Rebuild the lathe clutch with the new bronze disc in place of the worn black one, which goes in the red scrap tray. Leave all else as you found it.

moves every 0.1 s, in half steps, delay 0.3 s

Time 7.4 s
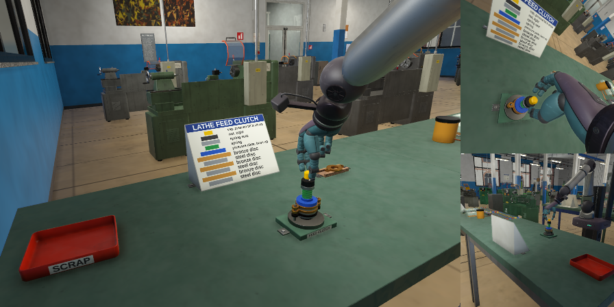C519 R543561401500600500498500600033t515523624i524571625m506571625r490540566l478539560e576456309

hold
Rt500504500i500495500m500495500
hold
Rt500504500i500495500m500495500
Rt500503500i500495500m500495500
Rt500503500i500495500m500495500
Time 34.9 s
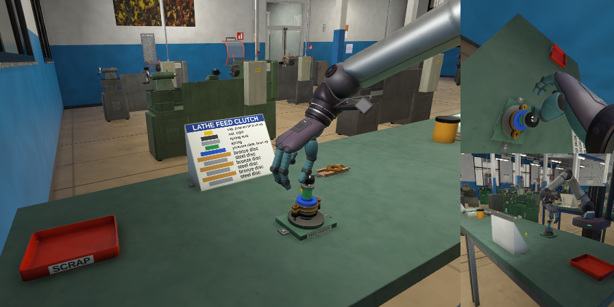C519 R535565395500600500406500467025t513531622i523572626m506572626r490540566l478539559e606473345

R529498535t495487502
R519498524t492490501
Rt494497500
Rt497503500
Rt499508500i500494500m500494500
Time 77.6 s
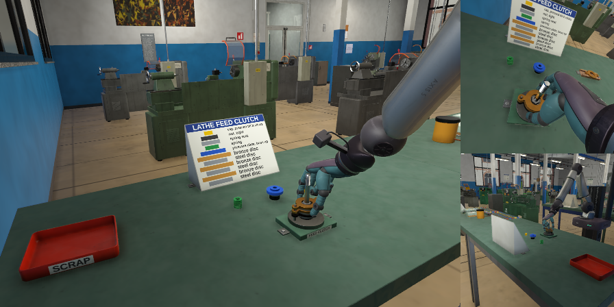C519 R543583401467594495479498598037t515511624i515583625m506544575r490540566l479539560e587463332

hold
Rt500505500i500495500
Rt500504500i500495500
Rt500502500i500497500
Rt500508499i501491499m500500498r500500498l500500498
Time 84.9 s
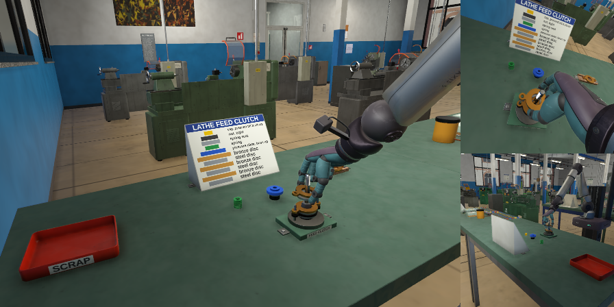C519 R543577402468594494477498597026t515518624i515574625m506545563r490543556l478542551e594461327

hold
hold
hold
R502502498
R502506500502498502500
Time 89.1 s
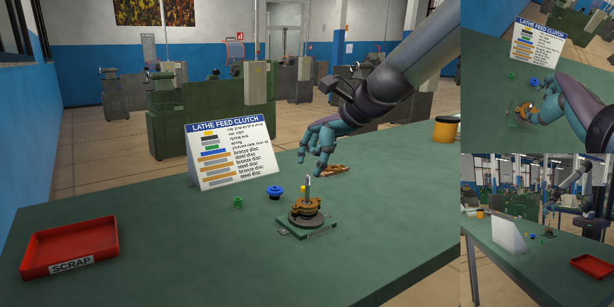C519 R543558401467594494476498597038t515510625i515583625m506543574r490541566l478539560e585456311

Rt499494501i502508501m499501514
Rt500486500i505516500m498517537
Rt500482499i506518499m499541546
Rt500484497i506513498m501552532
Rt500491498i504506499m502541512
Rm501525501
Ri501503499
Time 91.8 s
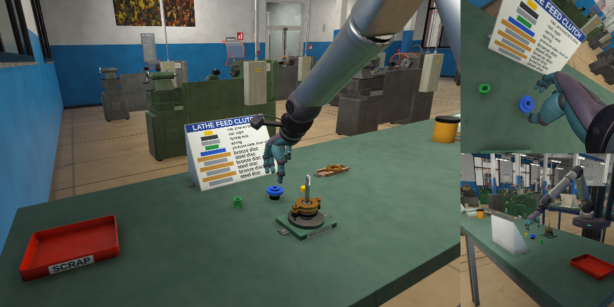C519 R529579436498600499477500597056t515511624i523582625m506582625r490540566l479539560e560471343

hold
hold
hold
R502512498
R502526498
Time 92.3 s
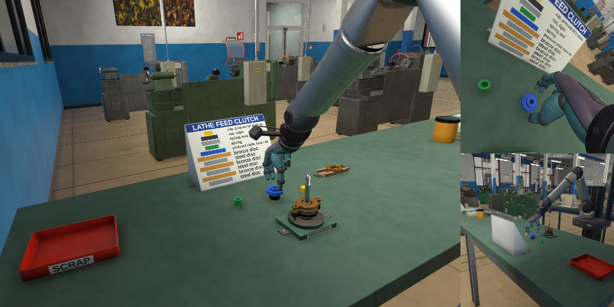C519 R529583436500600500477500597056t515511624i523582625m506582625r490540566l479539560e557473345

R502532498
R502528500
R502518500
R502510500
hold
hold
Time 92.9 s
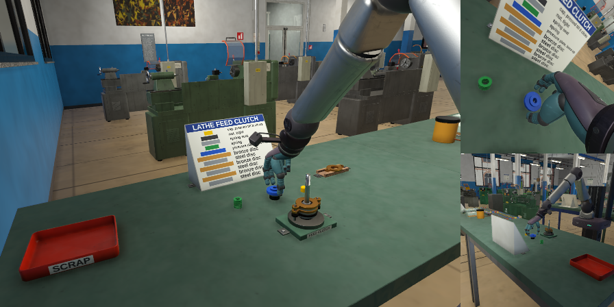C519 R529587436500600500477500597056t515511624i523582625m506582625r490540566l479539560e557475347

hold
Rt500505500i500495500m500495500
hold
Rt500505500i500495500m500495500
Rt500504500i500495500m500495500
Rt500504500i500495500m500495500
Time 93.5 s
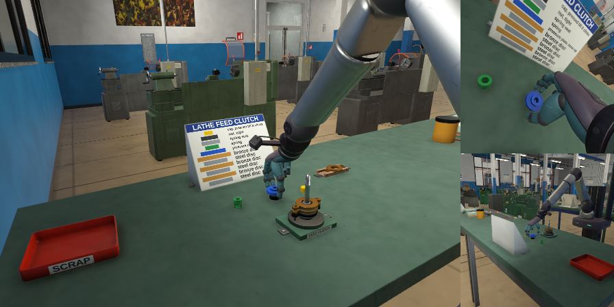C519 R529589436500600500477500597054t515512624i523581625m506581625r490540566l479539560e556476348

Rt500499500i501500500m501500500
Rt500507499i500498500m500498499r500500499l500500499
Rt501515497i499495499m500495498r500500497l500500497
Rt501519496i499491498m500492497l501500497
Rm500491498r500500497
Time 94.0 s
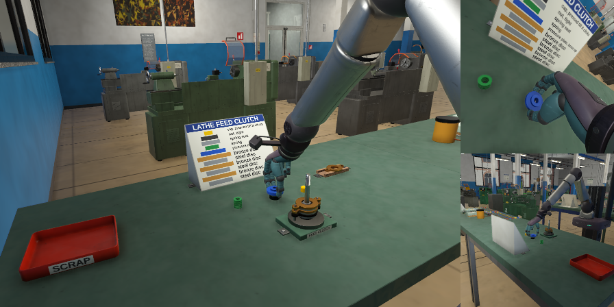C519 R529589436500600500477500597044t515516625i524575625m506575626r490540566l479539560e556476348

Rt501518497i499490499m500490498r500500497l501501498
R502498498l500500498
Rr500500497l500500498
Ri499491498l500500498
Rr500501497l500501498
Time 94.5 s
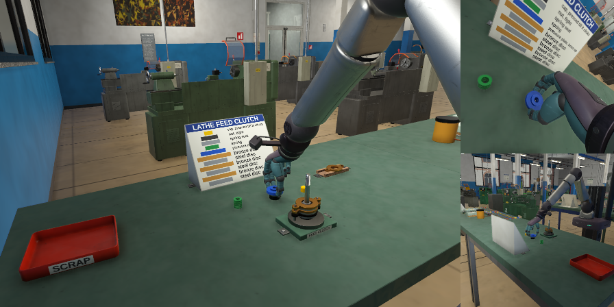C519 R529589436500600500477500597041t515519624i524575625m506575625r490540562l479540556e556476348

hold
hold
R502484498t502519496r499501499l500501498
R502464498
R502432500
R500404498r500501499
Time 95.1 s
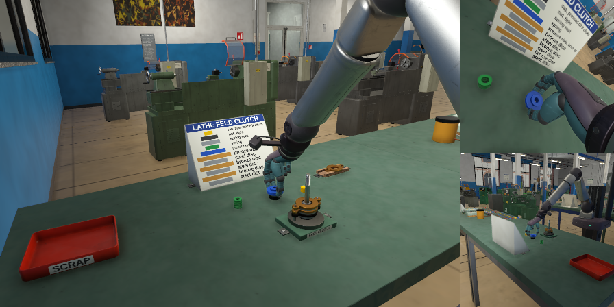C519 R530589436500600500477500597041t515518624i524574625m506575625r490541558l479540553e556476348

R502384494500502500500
R504376488
R513380470
R521394450
R530418423
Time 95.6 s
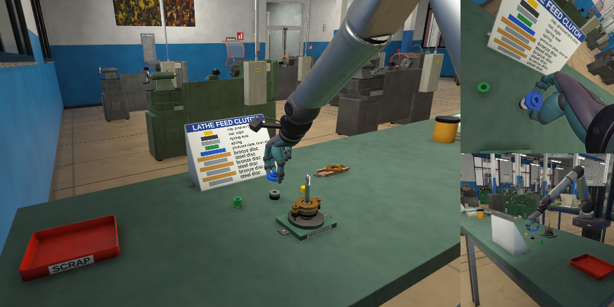C519 R530575436500600500477500597041t515518624i524574625m506575625r490542556l478541551e559471341

R538444403
R544468389
R545486383
R542500391
R536508405498502500500
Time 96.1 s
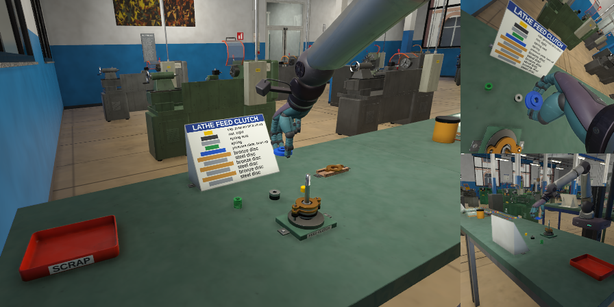C519 R534556425500600500478500598041t515518624i524574625m506575625r490542556l478541551e566461324

R528522433
R519534456
R508532478
R504520490
hold
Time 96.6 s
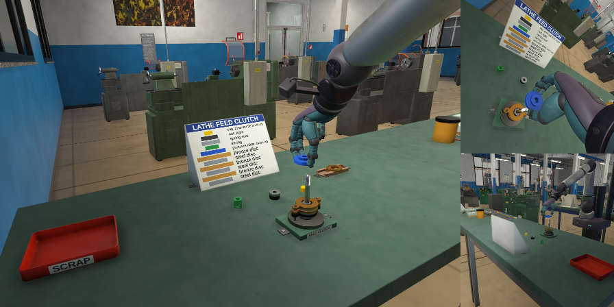C519 R542555404499600500479500598041t515518624i524574625m506575625r490542556l478541551e576456307

hold
hold
hold
hold
R502504500
R504508500
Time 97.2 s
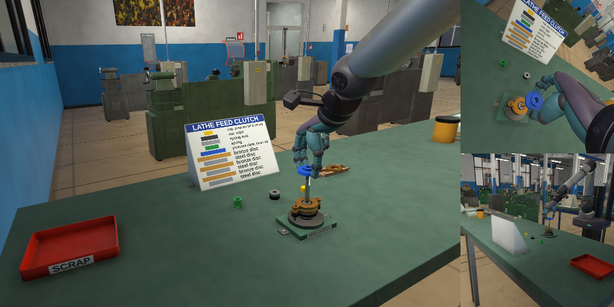C519 R543560401500600500479500598041t515518624i524574625m506575625r490542556l478541551e575456307

R504512498
R502510498
R502508498
hold
hold
hold
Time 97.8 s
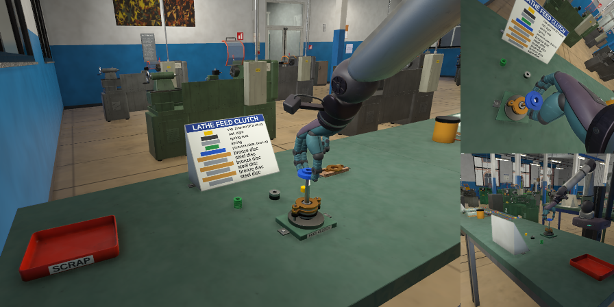C519 R543562401500600500479500598041t515518624i524574625m506575625r490542556l478541551e575456308

hold
R502512500
R502530500
R502548498
R502558498
R502560498
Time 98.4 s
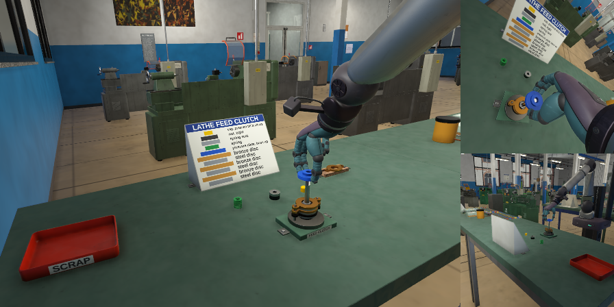C519 R543563401500600500479500598041t515518624i524574625m506575625r490542556l478541551e574457309

R502558498
R502546500
R502532498
R502516498
R502508498t501515497i499493499m500493498
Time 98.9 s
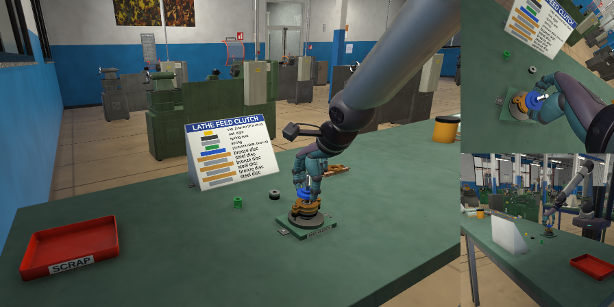C519 R543575401500600500479500598041t515518624i524574625m506575625r490542556l478541551e569459317

Rt500505500i500498500m500498500
Rt500499500i500501500m500501500
Rt500497500i500503500m500503500
R502500498t500495500i500505500m500505500
Rt500492500i500509500m500509500r500500503l500500503
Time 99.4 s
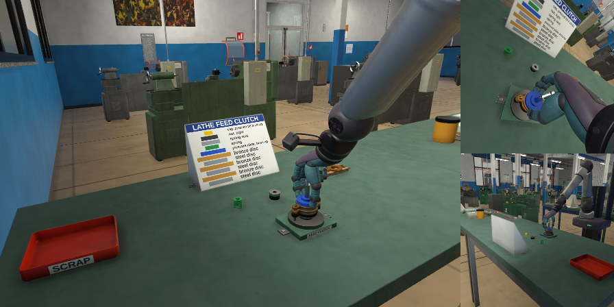C519 R543579401500600500479500598042t515517625i524575625m506575625r490542556l478541551e567460320

Rt500494500i499506500m500506500r500499504l500499503
Rt500497500r500500505l501498506
Rr500500504l500499504
Rr500500503l500500503
Rr500500502l500500502
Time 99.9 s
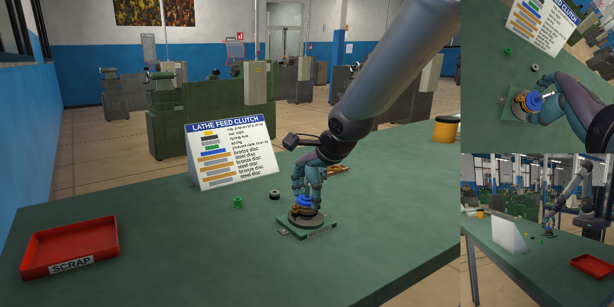C519 R543579401500600500479500598059t515509625i524583625m506584625r490542559l478541554e567460320

R502502498502500500500t500501500r500500502
R502506498504500500500
R502508498r500499501l501500501
R502508500r500499501
R502506500
R502504500r500499501
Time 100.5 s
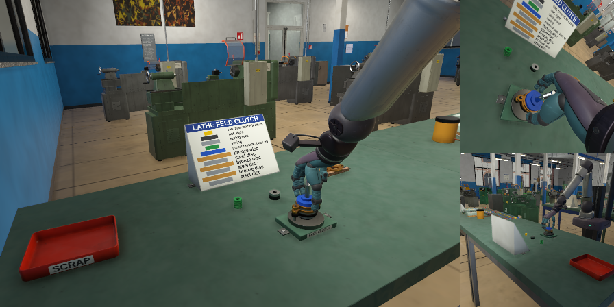C519 R543579401500600500479500598059t515509625i523583625m506584625r490542564l478540558e566460320

hold
R502500498
Rt500505500i500495500m500495500
hold
Ri500495500m500495500
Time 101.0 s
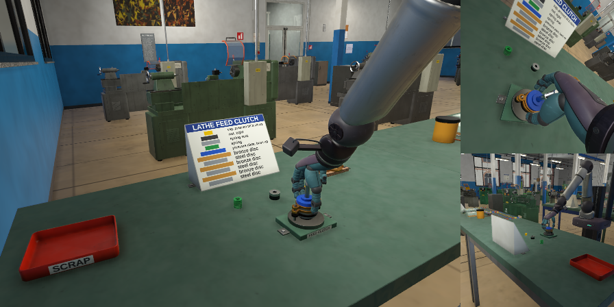C519 R543581402500600501479499598059t515510625i523583625m506584625r490540566l479540559e565460321

Rt500504500i500495500m500495500
Rt500504500i500495500m500495500
Rt500499500i500499500m500499500
Rt500507499i500497499m500497499r500500499
Rt501515498i499494499m500494498r500500497l500500498
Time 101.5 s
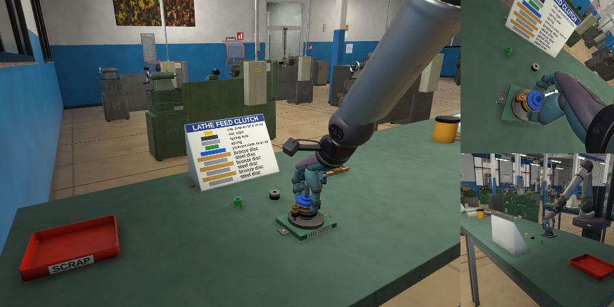C519 R543581401500600501479499598047t515514625i524577626m506577626r490540566l479540559e565460321

Rt501521496i499491498m500491497
Rt501519497i499491499r500500497l501500497
Rt501520496i499489498m500490497r500500497
Rm500490498r500500497l501501498
Rr500500497l500500498
Rr500500497l500500498
hold
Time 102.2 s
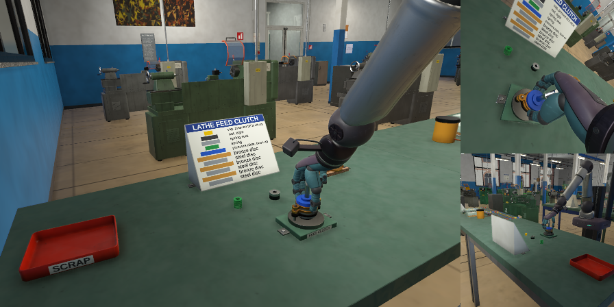C519 R543581401500600501479499598045t515516624i524576625m506576625r490540562l479540556e565460321

Rr500501498l500501498
hold
R502494498
R502486498t502520496r499501499l500501499
R502474498
R502462498
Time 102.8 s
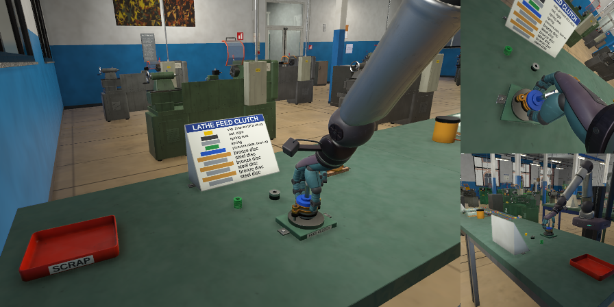C519 R543581401500600501479499598045t515516624i524576625m506576625r490541558l479541552e565460321

R502450500r500502499l500500499
R500434500
R502422500
R502416498
R502416500
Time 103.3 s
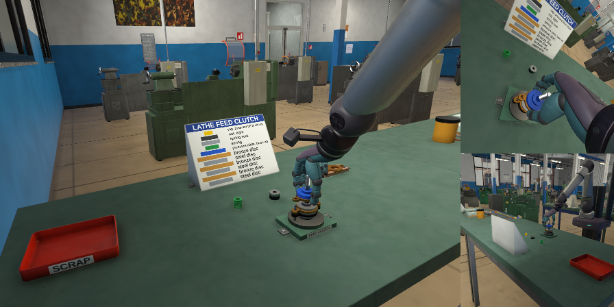C519 R543575401500600501479499598045t515516624i524576625m506576625r490542556l478542551e567459317

R500420502
R500430510
R496446522
R489466542
R483486564500498500500
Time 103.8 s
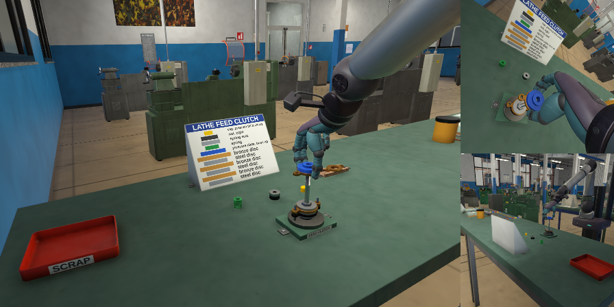C519 R543558402500600501479499598045t515516624i524576625m506576625r490543556l478542551e575456307

R478504582
R476522589
R478542586
R480560572
R487576554
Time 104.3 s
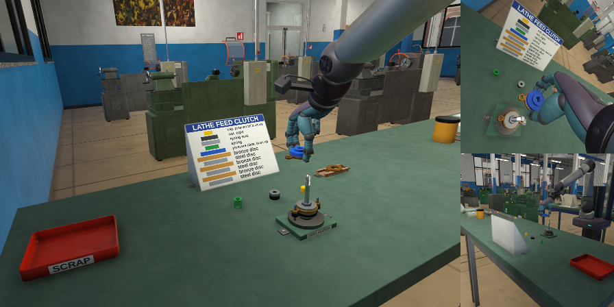C519 R540554413500600501478499598045t515516624i524576625m506576625r490543556l478542551e572457311

R491588536
R496588520
R500576508
R502554500500498500500
R502530498
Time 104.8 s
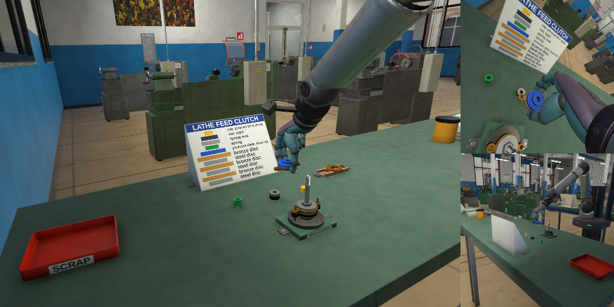C519 R536568426500600501478499598045t515516624i524576625m506576625r490543556l478542551e564463329

R502512498
R502504498
hold
hold
hold
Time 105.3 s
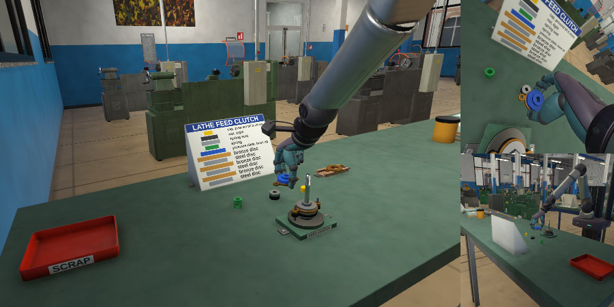C519 R536578426500600501477499597045t515516624i524576625m506576625r490543556l478542551e561467336

hold
R496500508
R488506520
R479514536
R473520545
R475530543
R479536536
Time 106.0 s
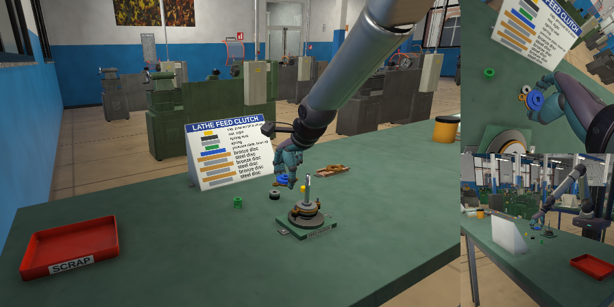C519 R535578428500600501477499597045t515516624i524576625m506576625r490543556l478542551e561468337

R488536520
R494532510
R500524502
R500516500
R502508500
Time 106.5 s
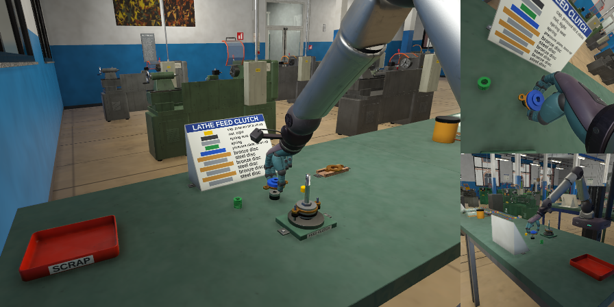C519 R530585436500600501477499597045t515516624i524576625m506576625r490543556l478542551e556474345

R502504498t501515498i499492499m500492498
R502502498t500505500i500497500m500497500
Rt500499500i500501500m500501500
Rt500497500i500503500m500503500
Rt500496500i500505500m500505500
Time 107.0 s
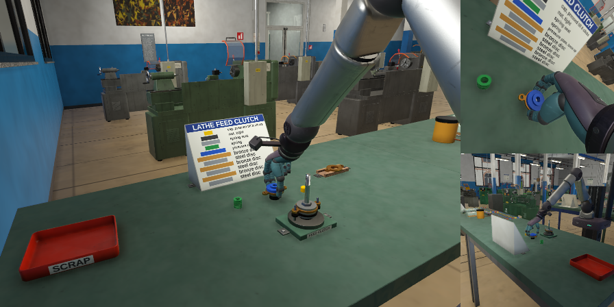C519 R530589436500600501477499597045t515516624i524576625m506576625r490543556l478542551e555476348

Rt500494500i500507500m500507500r500498503l501499504
Rt500496500i500504500r500497504l500499503
Rt500499500r500500505l501498506
Rr500499503l500499503
Rr500500502l500500503
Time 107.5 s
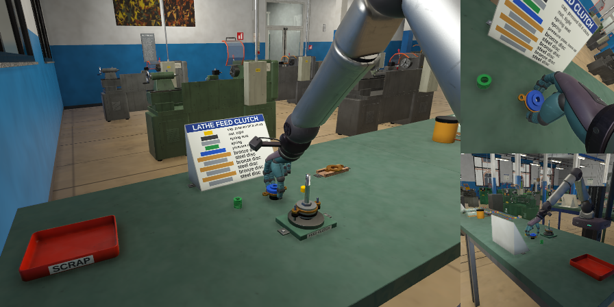C519 R530589436500600501477499597056t515511625i524582625m506581626r490542557l478541552e555476348

Rr500500502l500500502
Rr500500502
Rr500500502l501500501
Rr500500502l501500501
Rr500500502
R502494500
R502484500
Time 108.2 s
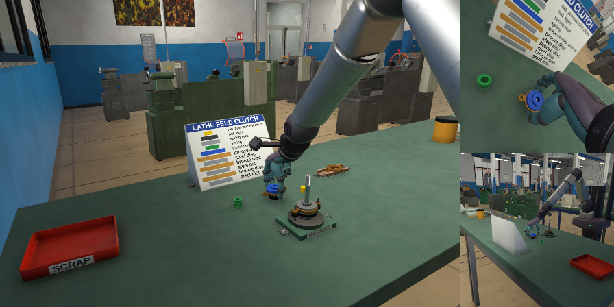C519 R530589436500600501477499597059t515510625i524584625m506584626r490541564l479540559e555476348

R502468500
R502454498
R502448498
R502452498
R500466498
R500480498
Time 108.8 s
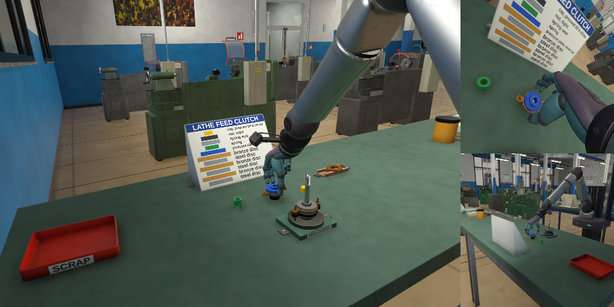C519 R530585436500600501477499597059t515510625i524584625m506584626r490541566l479540559e556475346

hold
hold
hold
hold
Rt500499500i500501500m500499499
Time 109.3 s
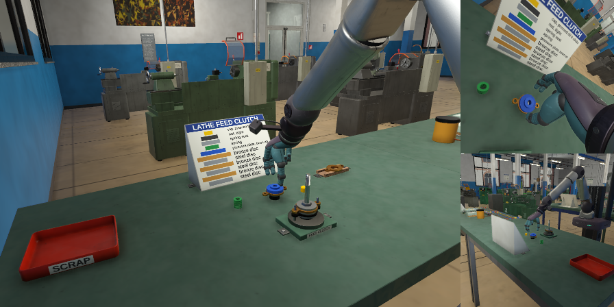C519 R530579436500600501477499597059t515510625i524584625m506584626r490541566l479540559e557472343

Rt500495500i498507501m499488496
Rt500487500i495515500m499470481
Rt500482499i493518499m500464463
Rt500484498i494513497m501475460
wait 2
Ri499501500m500500494
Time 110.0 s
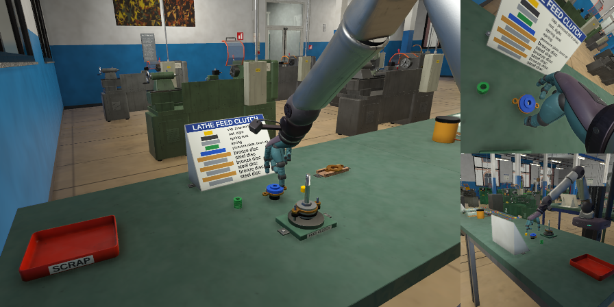C519 R530579436500600501477499597064t515497625i519599625m505553604r490541566l479540559e557472343

hold
hold
hold
hold
R502480500500500502500t500516502i500483502
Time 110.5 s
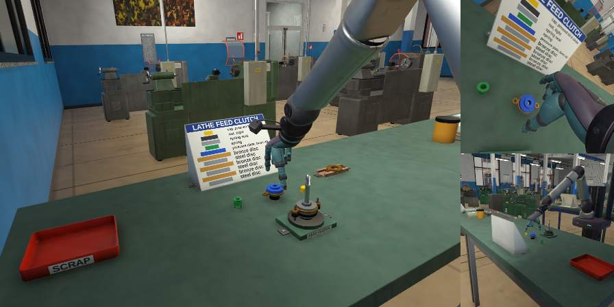C519 R530579436500600501477499597072t515488623i515606623m506544575r490541566l479540559e557472343

R502458498500500506500t500517502i500482502
R506422494500500510500t500514501i500486501
R512398482498502516500t500510500i500496500
R521390462498502520500t500504500i500496500
R529400437495502524500t500504500
R540426409495500526500t500500499i500500499
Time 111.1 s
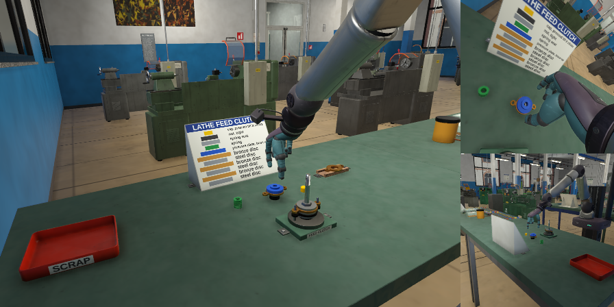C519 R530571436496600501477498597045t515505625i515587626m506544575r490541566l479540559e560470340

R549454387495500526500t500506500i500496500m500500499r500500499
R553476375495500526500t500501500i500498500r500500501
R551492375495500524500t500506500i500492500m500500499r500499500
R542510395496500520500t500499500i500501500m500500501r500500501
R532530421496500514500t500498500i500502500m500500501
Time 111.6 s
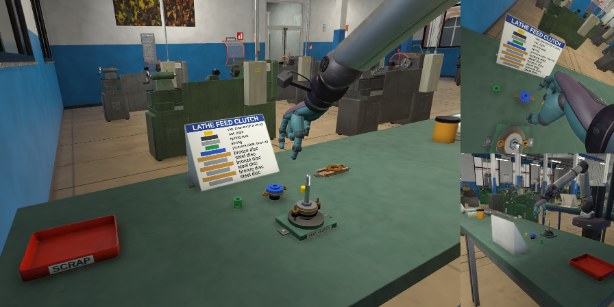C519 R536555420479598498479497598037t515512625i515583625m506544574r490541565l479540559e576460325

R521560452498500510500
R511584476
R506586490
R504574496
R504560498
